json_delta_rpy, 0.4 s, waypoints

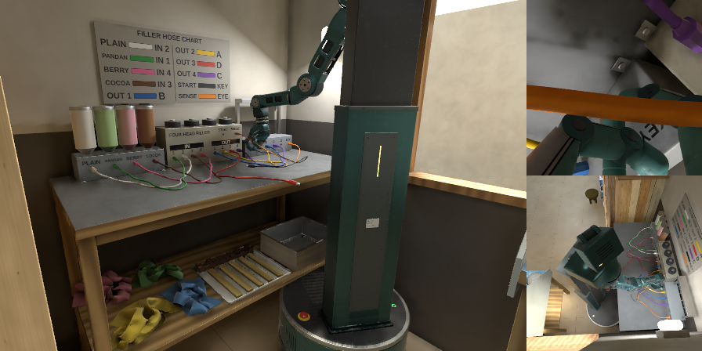R 443 317 45, 50 23 -83, 71 45 55, 19, tips 0 29 106, 11 6 149, -10 6 149. Base. Camera -1029 522 298, 95 -17 -25, -17 -99 1

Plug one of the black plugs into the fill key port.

{"arm": {"position": {"x": 0.8, "y": 0.3, "z": 1.3}, "rotation": {"roll": 3.2, "pitch": 1.1, "yaw": 0.0}, "grip": 0.12, "thumb": {"thumb_x": 0.0, "thumb_y": -0.1, "thumb_z": 0.1}, "index": {"index_x": -21.4, "index_y": -12.6, "index_z": -16.1}, "middle": {"middle_x": 21.1, "middle_y": -12.5, "middle_z": -15.9}}, "base": {"forward": -0.2, "left": 0.0, "turn_left": 0.0}}
